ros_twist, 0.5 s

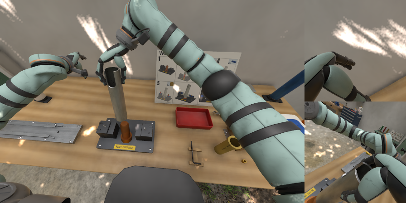R 395 157 1122, -36 0 -93, -21 97 8, 41, tips 12 13 104, 17 66 105, 3 66 105. L 560 378 1052, 46 12 -88, -85 -23 -47, 81, tips 13 10 103, 18 -89 104, 3 -89 105. Base. Head 5 45. Camera 144 9 1353, 61 6 -79, 8 -100 -1

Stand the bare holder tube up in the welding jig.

right_twist: {linear: {x: 0.014, y: 0.000, z: -0.011}, angular: {x: 0.01, y: 0.09, z: 0.01}}
right_gripper: {position: 0.026}
right_thumb: {thumb_x: 0.000, thumb_y: 0.000, thumb_z: 0.000}
right_index: {index_x: 0.000, index_y: 0.000, index_z: 0.000}
right_middle: {middle_x: 0.000, middle_y: 0.000, middle_z: 0.000}
left_twist: {linear: {x: 0.000, y: 0.000, z: 0.000}, angular: {x: 0.00, y: 0.00, z: 0.00}}
left_gripper: {position: 0.081}
left_thumb: {thumb_x: 0.000, thumb_y: 0.000, thumb_z: 0.000}
left_index: {index_x: 0.000, index_y: 0.000, index_z: 0.000}
left_middle: {middle_x: 0.000, middle_y: 0.000, middle_z: 0.000}
cmd_vel: {linear: {x: 0.000, y: 0.000}, angular: {z: 0.000}}
head: {pan: 0.00, tilt: 0.00}
